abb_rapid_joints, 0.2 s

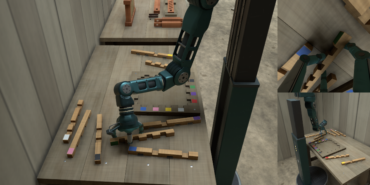R joints -32 11 88 36 -87 110, 373 251 6, 1 -4 -100, 25 -97 4, 74, tips 0 -3 148, 58 33 154, -57 33 154. Torso joints 761. Base. Camera 234 1083 890, 8 -80 -60, -100 -7 -4
MoveAbsJ [-32.0,11.0,88.2,35.5,-86.8,109.6], vmax, fine, tool0;
g_MoveTo 73.7;
Set_thumb [0.0,-2.8,148.5];
Set_index [57.7,33.3,154.2];
Set_middle [-57.2,33.0,154.3];
Set_torso [760.5];
Set_base [0.0,0.0,0.0];

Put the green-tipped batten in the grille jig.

g_MoveTo 58.0;
Set_thumb [0.0,4.1,144.6];
Set_index [52.0,28.9,155.3];
Set_middle [-52.4,29.6,155.5];
